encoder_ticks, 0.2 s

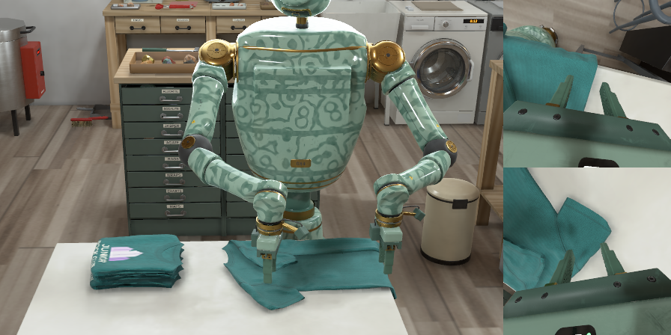R joints 56 15 -66 68 85 -104 2, 509 -102 860, -1 1 -100, 98 -21 -1, 47. L joints 39 31 -52 90 83 -113 -8, 447 203 849, -1 1 -100, 100 4 -1, 48. Torso joints 405. Base. Camera 2086 -177 1803, -92 2 -38, 2 100 1
2687,2215,1294,2818,3017,862,2065,47,2496,2397,1461,3075,2987,757,1958,48,405,0,0,2048

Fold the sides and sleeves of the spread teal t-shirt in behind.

2699,2186,1299,2744,3004,889,1964,47,2494,2389,1462,3052,2970,777,1935,48,405,0,0,2048
